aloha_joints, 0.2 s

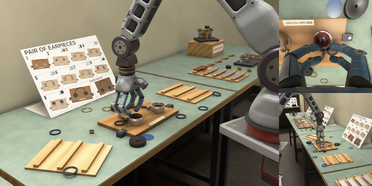R joints 59 35 115 -1 30 -78, 527 -429 878, -1 0 -100, 94 34 -1, 24, tips 18 -22 132, 18 18 131, -18 18 131, -18 -18 131. Torso joints 428. Camera 1047 502 1336, -49 -80 -34, -85 53 -2
[1.033, 0.603, 2.008, -0.014, 0.530, -1.365, 0.19, 0.018, -0.022, 0.132, 0.018, 0.018, 0.131, -0.018, 0.018, 0.131, -0.018, -0.018, 0.131, 0.428]

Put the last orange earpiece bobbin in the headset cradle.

[0.978, 0.636, 1.909, -0.013, 0.597, -1.471, 0.17, 0.018, -0.019, 0.131, 0.018, 0.019, 0.131, -0.018, 0.018, 0.131, -0.018, -0.019, 0.131, 0.428]
